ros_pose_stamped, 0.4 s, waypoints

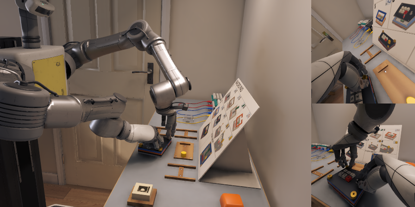R 552 -65 45, 15 58 -80, 97 8 24, 6, tips 17 40 134, 26 61 135, 7 62 135, -11 44 71. L 608 36 45, 0 0 -100, -6 -100 0, 16, tips 16 -34 134, 26 -66 135, 7 -67 135, -11 -45 63. Base. Camera 707 -917 481, -16 94 -30, 98 18 2
right_pose: {position: {x: 0.5523, y: -0.0649, z: 0.0448}, orientation: {x: -0.618, y: -0.721, z: -0.283, w: 0.137}}
right_gripper: {position: 0.0057}
right_thumb: {thumb_x: 0.0168, thumb_y: 0.0399, thumb_z: 0.1339}
right_index: {index_x: 0.0260, index_y: 0.0615, index_z: 0.1354}
right_middle: {middle_x: 0.0068, middle_y: 0.0622, middle_z: 0.1353}
right_ring: {ring_x: -0.0107, ring_y: 0.0436, ring_z: 0.0710}
left_pose: {position: {x: 0.6079, y: 0.0358, z: 0.0451}, orientation: {x: 1.000, y: -0.028, z: 0.002, w: 0.001}}
left_gripper: {position: 0.0165}
left_thumb: {thumb_x: 0.0158, thumb_y: -0.0337, thumb_z: 0.1341}
left_index: {index_x: 0.0255, index_y: -0.0656, index_z: 0.1348}
left_middle: {middle_x: 0.0065, middle_y: -0.0671, middle_z: 0.1353}
left_ring: {ring_x: -0.0109, ring_y: -0.0455, ring_z: 0.0630}
base: {forward: 0.0000, left: 0.0000, turn_left: 0.000}

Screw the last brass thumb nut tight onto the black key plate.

right_pose: {position: {x: 0.5523, y: -0.0653, z: 0.0287}, orientation: {x: -0.623, y: -0.719, z: -0.276, w: 0.139}}
right_gripper: {position: 0.0242}
right_thumb: {thumb_x: 0.0138, thumb_y: 0.0203, thumb_z: 0.1372}
right_index: {index_x: 0.0261, index_y: 0.0617, index_z: 0.1355}
right_middle: {middle_x: 0.0058, middle_y: 0.0603, middle_z: 0.1352}
right_ring: {ring_x: -0.0106, ring_y: 0.0436, ring_z: 0.0711}
left_pose: {position: {x: 0.6109, y: 0.0369, z: 0.0433}, orientation: {x: 0.916, y: 0.401, z: 0.002, w: 0.001}}
left_gripper: {position: 0.0074}
left_thumb: {thumb_x: 0.0168, thumb_y: -0.0377, thumb_z: 0.1341}
left_index: {index_x: 0.0256, index_y: -0.0608, index_z: 0.1355}
left_middle: {middle_x: 0.0065, middle_y: -0.0611, middle_z: 0.1353}
left_ring: {ring_x: -0.0105, ring_y: -0.0433, ring_z: 0.0712}
base: {forward: 0.0000, left: -0.0001, turn_left: 0.000}
